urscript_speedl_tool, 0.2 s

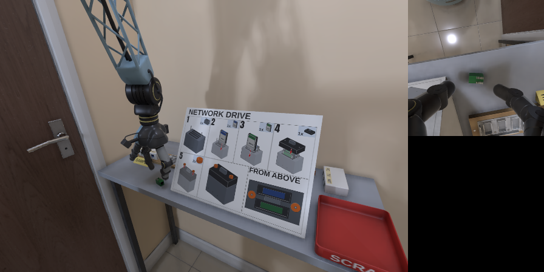R -198 342 579, -5 100 4, -72 -6 69, 62, tips 0 -46 176, 30 124 158, 0 39 178, -30 124 158. Camera 412, -3 37 93, 100 8 0

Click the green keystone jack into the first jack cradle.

speedl(in_tool([-0.005, 0.006, 0.027, -0.03, 0.00, 0.04]), a=5)
rq_move(160)
set_thumb([0.000, 0.016, -0.002])
set_index([0.000, 0.005, -0.006])
set_middle([0.000, 0.031, 0.005])
set_ring([0.000, 0.005, -0.006])
